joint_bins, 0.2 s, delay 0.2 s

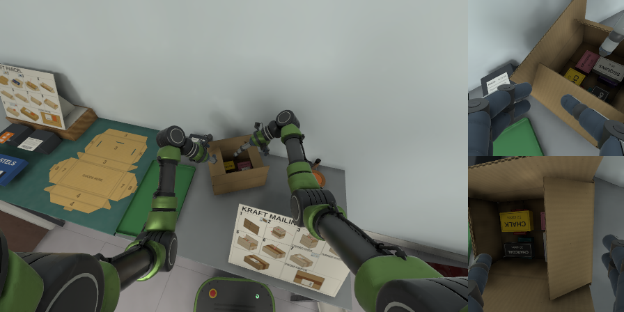R joints -5 36 58 54 -96 79, 674 -44 187, 9 27 -96, 31 -92 -23, 126, tips 0 -75 145, 12 74 146, -12 74 146. L joints 2 15 97 41 -104 42, 638 140 229, 61 -22 -76, -62 -73 -29, 35, tips 0 26 146, 12 -25 146, -12 -26 147. Torso joints 739. Base. Camera 108 4 935, 59 3 -81, 6 -100 0

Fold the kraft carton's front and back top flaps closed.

124 128 131 123 129 133 254 128 128 128 128 128 128 128 128 128 125 126 132 93 130 52 71 128 128 128 128 128 128 128 128 128 128 128 128 128
